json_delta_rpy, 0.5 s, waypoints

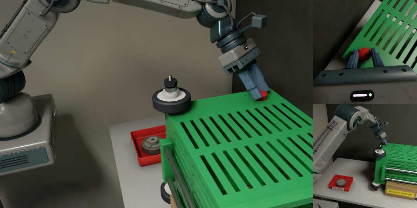R 702 -350 357, 34 -47 -81, -80 -59 1, 33. Base. Camera 307 -927 691, 20 86 -47, 96 -27 -7

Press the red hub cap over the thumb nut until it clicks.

{"arm": {"position": {"x": -32.5, "y": 5.4, "z": 63.3}, "rotation": {"roll": 0.0, "pitch": 0.0, "yaw": -1.0}, "grip": 0.21}}
